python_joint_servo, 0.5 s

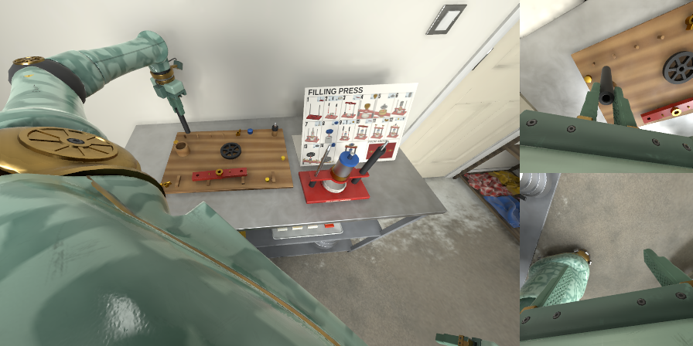R joints 22 67 -49 92 83 -73 42, 351 -449 753, 0 0 -100, 0 -100 0, 110. L joints 51 84 -52 66 119 -99 19, 367 676 974, 0 1 -100, 14 -99 -1, 20. Torso joints 364. Base. Head 40 55. Camera 112 47 1390, 44 37 -82, 64 -77 0
right.servo_j([0.375, 1.161, -0.858, 1.607, 1.453, -1.270, 0.741])
right.gripper.move(0.110)
left.servo_j([0.893, 1.471, -0.901, 1.149, 2.072, -1.731, 0.326])
left.gripper.move(0.020)
torso.move(0.364)
base.move(0.000, 0.000, 0.000)
head.move(0.695, 0.954)

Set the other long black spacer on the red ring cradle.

right.servo_j([0.375, 1.161, -0.858, 1.607, 1.454, -1.269, 0.741])
left.servo_j([0.956, 1.491, -0.860, 1.575, 2.125, -1.905, 0.799])
left.gripper.move(0.009)
